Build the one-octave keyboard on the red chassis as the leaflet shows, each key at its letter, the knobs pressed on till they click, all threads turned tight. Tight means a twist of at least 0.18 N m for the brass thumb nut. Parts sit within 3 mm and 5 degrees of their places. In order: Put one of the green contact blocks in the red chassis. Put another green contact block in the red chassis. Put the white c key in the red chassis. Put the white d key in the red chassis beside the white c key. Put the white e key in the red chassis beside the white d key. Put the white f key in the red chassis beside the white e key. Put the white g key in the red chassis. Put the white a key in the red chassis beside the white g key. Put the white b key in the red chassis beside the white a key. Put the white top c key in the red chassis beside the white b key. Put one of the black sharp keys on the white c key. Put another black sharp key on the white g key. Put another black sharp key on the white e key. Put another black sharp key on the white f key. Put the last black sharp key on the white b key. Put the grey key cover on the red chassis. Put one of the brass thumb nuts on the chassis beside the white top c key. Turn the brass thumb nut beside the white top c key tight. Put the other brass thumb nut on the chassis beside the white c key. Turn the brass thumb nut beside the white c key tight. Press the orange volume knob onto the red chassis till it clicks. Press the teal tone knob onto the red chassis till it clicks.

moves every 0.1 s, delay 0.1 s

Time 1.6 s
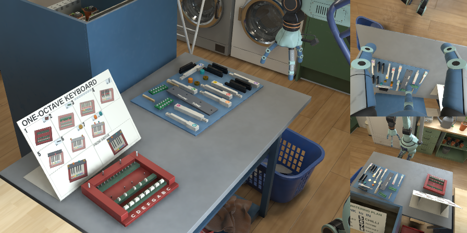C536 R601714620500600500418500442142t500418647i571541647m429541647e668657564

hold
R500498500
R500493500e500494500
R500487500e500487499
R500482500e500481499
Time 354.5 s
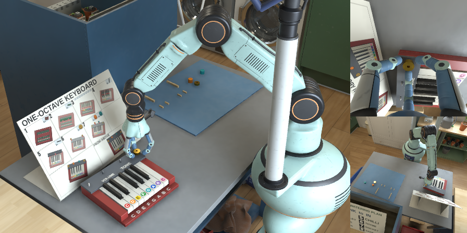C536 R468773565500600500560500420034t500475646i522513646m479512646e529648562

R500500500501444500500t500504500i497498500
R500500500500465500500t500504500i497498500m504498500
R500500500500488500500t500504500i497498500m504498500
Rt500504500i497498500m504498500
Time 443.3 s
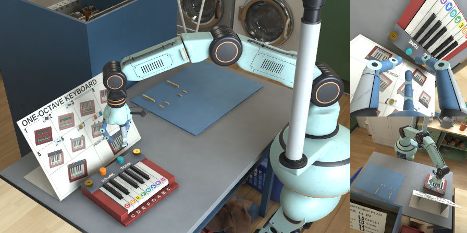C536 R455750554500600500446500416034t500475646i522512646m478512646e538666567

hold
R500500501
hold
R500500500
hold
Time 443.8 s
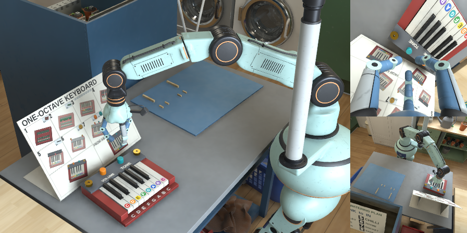C536 R455750554501600500446500416034t500475646i522512646m478512646e538666567

hold
hold
hold
hold
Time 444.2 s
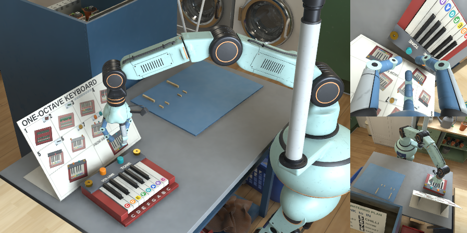C536 R455750554501600500446500416034t500475646i522512646m478512646e538666567

hold
hold
hold
hold
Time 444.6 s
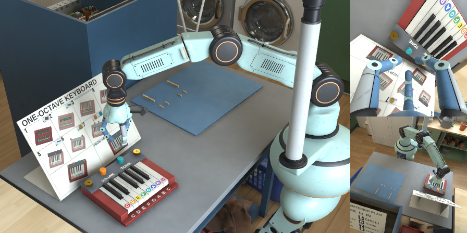C536 R455750554501600500446500416034t500475646i522512646m478512646e538666567

done
